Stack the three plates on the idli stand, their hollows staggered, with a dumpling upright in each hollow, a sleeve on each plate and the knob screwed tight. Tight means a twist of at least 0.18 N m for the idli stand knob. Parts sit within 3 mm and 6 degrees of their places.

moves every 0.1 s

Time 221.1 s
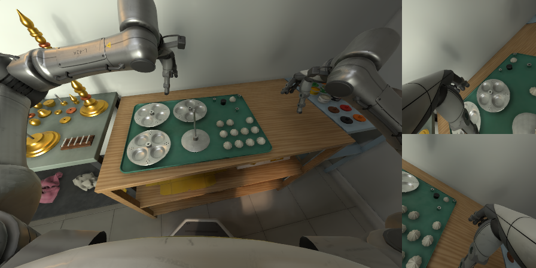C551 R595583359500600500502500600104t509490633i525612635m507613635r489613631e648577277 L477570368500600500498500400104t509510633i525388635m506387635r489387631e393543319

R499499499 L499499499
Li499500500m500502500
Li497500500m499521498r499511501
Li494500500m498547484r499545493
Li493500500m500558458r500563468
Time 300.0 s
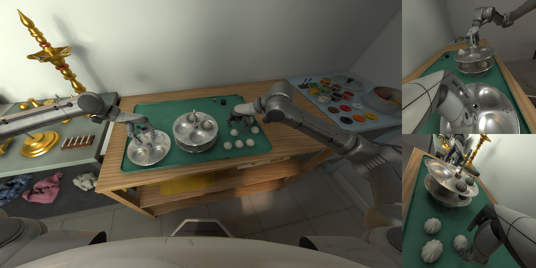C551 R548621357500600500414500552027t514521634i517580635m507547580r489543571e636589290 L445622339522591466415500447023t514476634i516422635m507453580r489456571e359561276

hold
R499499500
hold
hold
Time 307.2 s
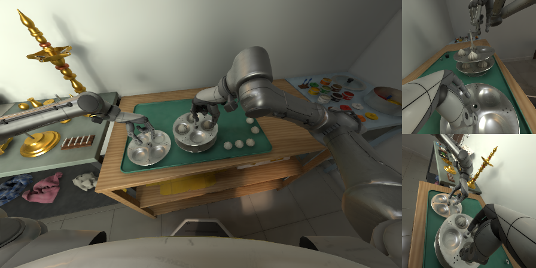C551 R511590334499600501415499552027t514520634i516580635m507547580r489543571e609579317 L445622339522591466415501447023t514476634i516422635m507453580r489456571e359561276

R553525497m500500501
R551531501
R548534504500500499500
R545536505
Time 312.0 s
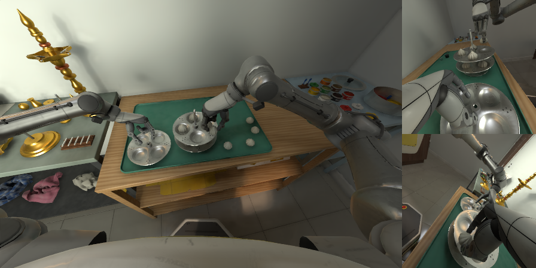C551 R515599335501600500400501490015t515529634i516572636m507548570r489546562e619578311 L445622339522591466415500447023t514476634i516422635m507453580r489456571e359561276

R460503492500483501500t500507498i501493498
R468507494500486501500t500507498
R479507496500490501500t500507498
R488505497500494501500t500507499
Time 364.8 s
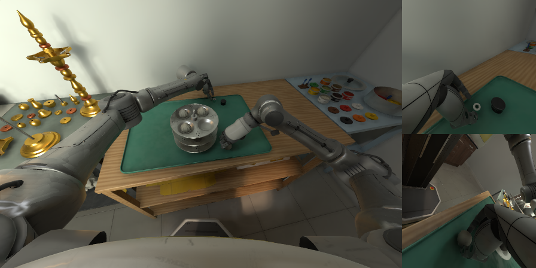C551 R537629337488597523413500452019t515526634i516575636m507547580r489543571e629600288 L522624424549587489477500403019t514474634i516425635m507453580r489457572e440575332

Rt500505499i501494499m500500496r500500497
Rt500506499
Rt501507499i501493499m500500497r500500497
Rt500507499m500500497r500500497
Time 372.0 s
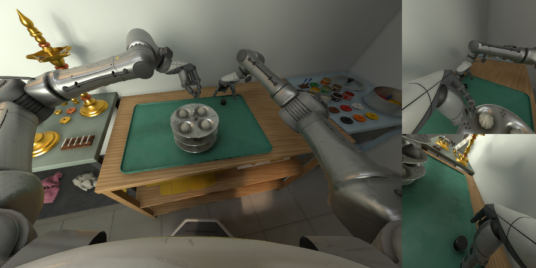C551 R540621417500600499405500532074t509489633i517611635m507547580r489544571e586573327 L501579364542587474447501415005t516465633i517435635m507452567r488454560e389555316

L494488450499507500500t501488496
R500499498 L495496457499506500500t501488496
L496501467499505500500t501488496
L498504478t501488497
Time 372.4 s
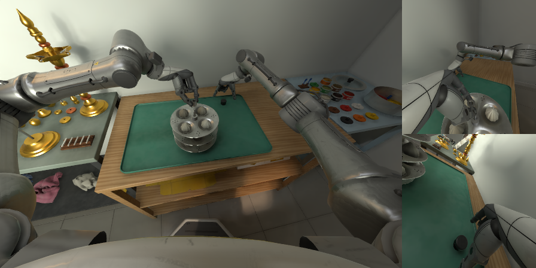C551 R540621417500600500405500533074t509489633i517611635m507547580r489544571e586573328 L499578348540587471441501420005t516465633i517435635m507452567r488454560e382553310

L500504488499502500500t501488497
Lt501488497
L501500498499501500500t501487496
Lt501487496
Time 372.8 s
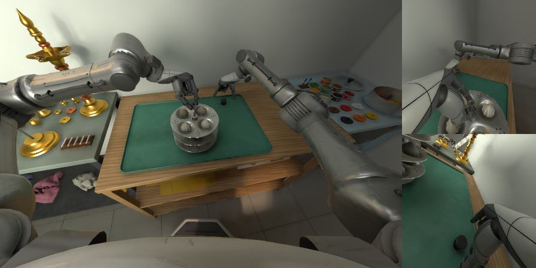C551 R540621417500600500405500533074t509489633i517611635m507547580r489544571e586574327 L499579347540587470440500420005t516465634i517435635m507452567r488454560e381554309

Lt501487496
Lt501488496
Lt501488496
R501498498 L502499499t501488496
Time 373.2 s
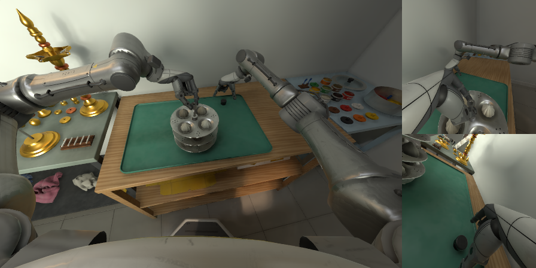C551 R540621417500600500405500532074t509489633i517611635m507547580r489544571e586574327 L499579347540587470440500420005t516465633i517435635m507452567r488454560e382553309

Lt501488496
Lt501488496
Lt501488496
Lt501488496
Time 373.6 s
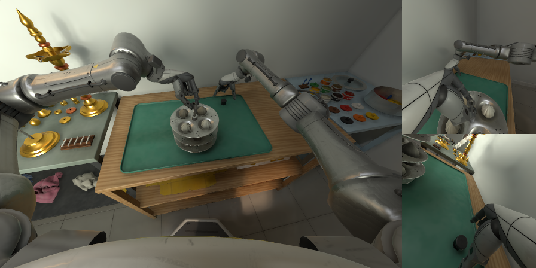C551 R540621417500600500405500532074t509489633i517611635m507547580r489544571e587573327 L499579347540587470440500420005t516465633i517435635m507452567r488454560e382554309

Lt501488496
Ri501501500m499500504 Lt501488497
Ri504501500m499505524 Lt501488497
Ri507501500m498529546 Lt501488497
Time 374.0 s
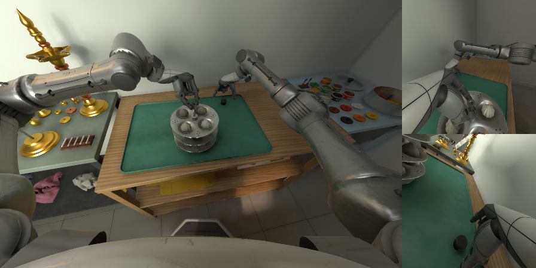C551 R540621417500600500405500533075t509489633i519612635m507548596r489544571e587573327 L499579347540587470440500420005t516465634i517435635m507452567r488454560e382554309

Ri507500500m499556547 Lt501487496
Rm500556529 Lt501487496
Rm503534507 Lt501487496
Rm502516500 Lt501487496
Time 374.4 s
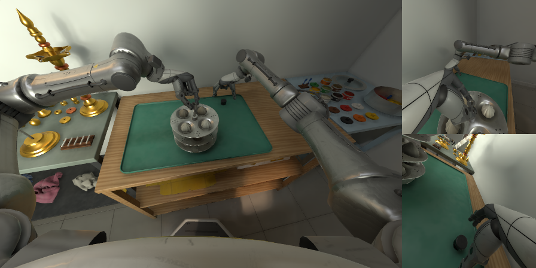C551 R540621417500600500405500532104t509489633i525612635m506607635r489544571e587573327 L499579347540587470440500420005t516465634i517435635m507452567r488454560e382554309

Lt501487496
Lt501487496
R500500498t501505501i500494501m500494500 L500500499t502483494i503516494
R500502498t501509501i500490501m500489500 L500501500t502482494i503517494
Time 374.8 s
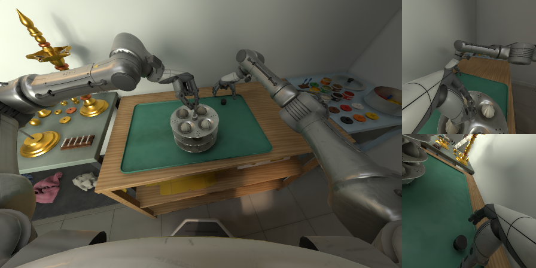C551 R540621417500600500405500532100t509492634i525608635m507609635r489544571e587574327 L499579347540587470439500420005t516464633i517435635m507452567r488454560e382554309

R500504498t502511500i501488500m500488500 L500503500t502481494
R500504498t502511500i501489500m500489500 L500505500t502482494i503518494
R500504498t502510500i500490500m500489500 L500508499t502482494
R501504498t502510500i500490500m500489500 L501509499t501484494i502517494
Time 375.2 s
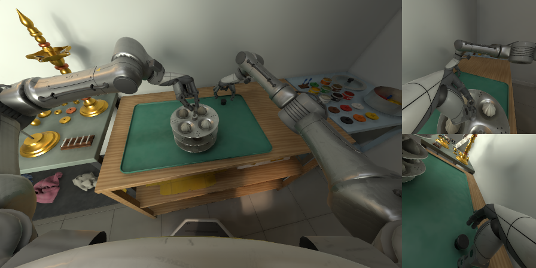C551 R540623417500600500405500532071t511506634i526594635m507594635r489544571e586574327 L499582347540587470440500420004t516464633i518435635m507452567r488454560e382555309

R501505498t502510500i500490500m500489500 L501510498t501485495i501515494
R501505498t502511500i500489500m500489500 L501512499t501487496i501514495
R500505498t502511500i500489500m500489500 L500512499t501487496i502513496
R500504498t502510500i500489500m500489500 L500510499t501487496
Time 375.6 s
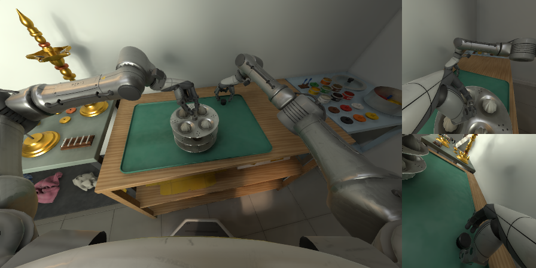C551 R540626417500600500405500532044t514520634i526580635m507580635r489544571e586575327 L499587347540587469439500420005t516464633i517435635m507452567r488454560e382558309

R500504498t501509500i500489500m500490500 L500507498t501493498i501508498
R501504498t501509500i500495500m500495500 L501504498t500499500i500501500
R501504498t500501500i500499500m500499500 L501502499t500501500i500500499
R500504498t500503499i499498499m500498499r500500499 Li500500499
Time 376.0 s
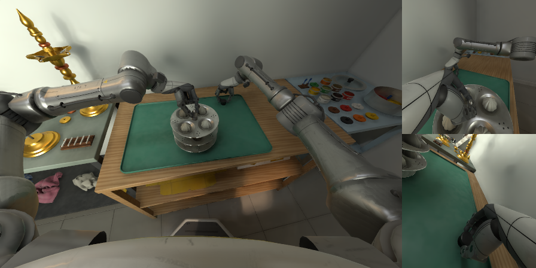C551 R540628417500600500405500532032t514525634i526574636m507574635r489544571e585576327 L499589347540587470439500420007t516466634i517433635m507452567r488454560e382560309

R500505498t500511497i499493498m500493497r500500497 Lt500501500i500499500
R500505498t501519495i499490497m500490496 Li500499500
R500504498t501518495r500500497 Lt499504500i499496500
Rt501518496i499491498m499491498r500500497 Lt499505500i499495500m500501505r500502505
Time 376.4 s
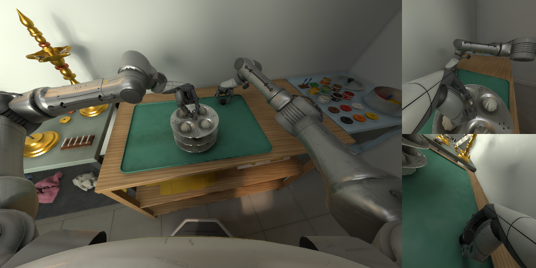C551 R540629417500600500405500532025t515529633i526570634m507570634r489544568e585577327 L499589347540587470439500420011t516468634i516431635m507452568r488454560e382560309

Rt501517495r500500497 Lm500501504r501503507
Rt501517496r500500497 Lm500501508r501503507
Rt501518495i499491498r500501497 Lt500501500i500499500m500500505r500501506
Rt500517495m500492497r500501497 Lr500500504
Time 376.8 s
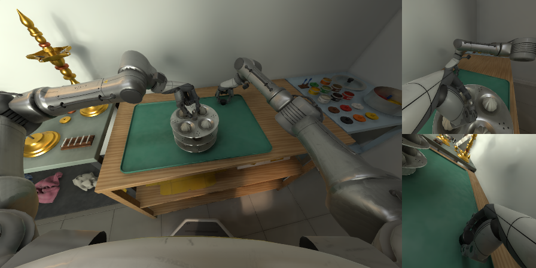C551 R540629417500600500405500532025t515529633i526570635m506569634r489544564e585577327 L499589347540587470439500420015t515471634i516427635m507453575r489457569e382560309

R501501498t500518495r500501497 Lm499500502
Rt500518495 Lm499500502
Rt500518495r500501498 Lm500500502r500500501
Rt500517495 Lm500500502
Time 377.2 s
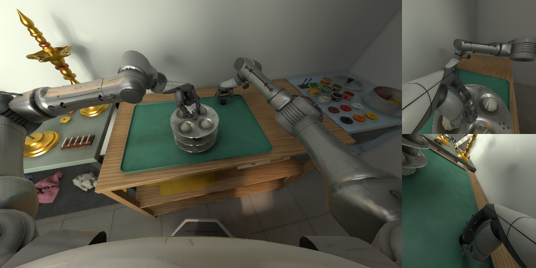C551 R540629417500600500405500532025t515529633i526569635m506569634r489545561e585577327 L499589347540587470440500420016t515471634i516426635m507453577r489457571e382560309

Rt500517495r499502499 Lm500500502
Rt500517495 Lm500500502
Rt500517496
Rt500517496
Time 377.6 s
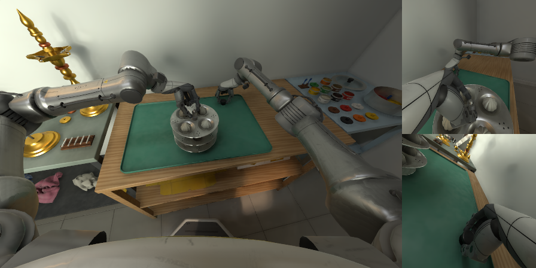C551 R540629417500600500405500532025t515528633i526569635m506569634r489547560e585577327 L499589347540587470439500420016t515471634i516426635m507454579r489457571e382560309

Rt500517496 Lm500499501
R500498497t500518495 L499497500
R497494495t500518495 L497492501
R493485490500498500500t500518495 L491487505t499504500i500497500
